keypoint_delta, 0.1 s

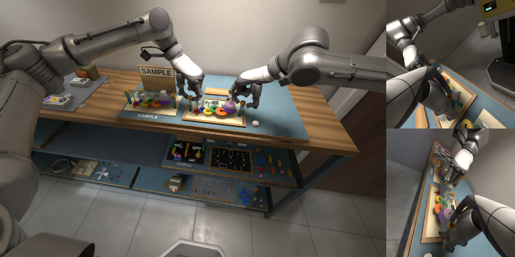R 175 352 440, 2 100 -1, -79 2 62, 12, tips 16 31 122, 18 72 124, 7 47 73, -11 43 65. L -12 351 472, 0 100 1, -88 0 47, 4, tips 17 -36 122, 18 -66 124, 7 -47 70, -11 -44 62. Base. Camera 1297, 0 74 68, 100 0 0

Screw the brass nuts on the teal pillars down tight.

R501499501500500515496500486t500500500i500499500m500500506r500500504 L501499500508500505488500496t500499500i500501500m500500501r500501501 B500500500
